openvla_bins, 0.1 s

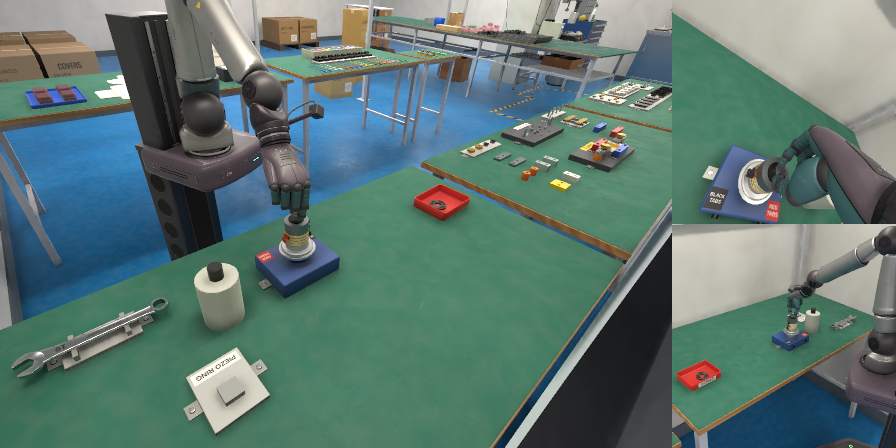R -80 -24 696, -4 81 58, 47 53 -70, 6, tips 15 32 124, 16 61 126, 7 45 63, -10 42 57, -22 41 51. Base. Camera 542, 4 -81 -58

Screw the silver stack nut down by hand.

128 128 128 127 147 142 0 128 128 128 128 128 128 128 128 128 128 128 128 128 128 128 128 128 128
